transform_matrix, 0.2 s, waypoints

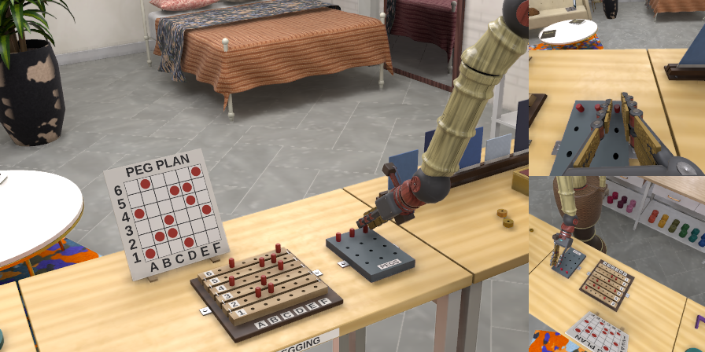R 634 164 56, 75 -7 -65, -9 -100 0, 18. Camera -404 1189 851, 75 -52 -41, -59 -81 -5
matrix: 0.651 -0.093 0.754 0.634 -0.062 -0.996 -0.070 0.164 0.757 -0.001 -0.654 0.056; gripper: 0.018

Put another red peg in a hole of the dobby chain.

matrix: 0.650 -0.092 0.754 0.634 -0.061 -0.996 -0.068 0.163 0.757 -0.002 -0.653 0.051
